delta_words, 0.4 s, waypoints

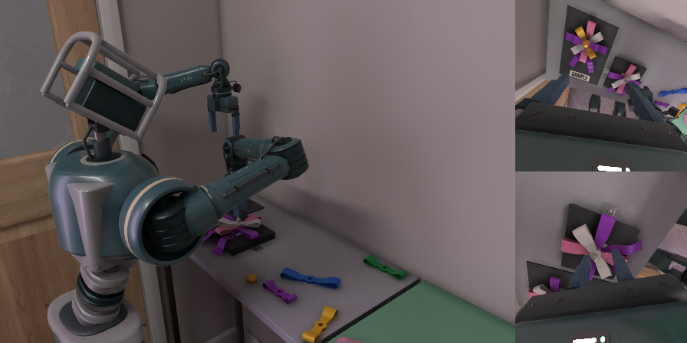R -78 579 1207, 0 100 1, -37 1 -93, 38. L -127 373 1389, 0 100 1, 68 0 -73, 110. Base. Camera 689, -1 35 94, 100 4 0

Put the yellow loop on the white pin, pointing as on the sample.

R right 55 down 3 near 116 cw 26 L right 0
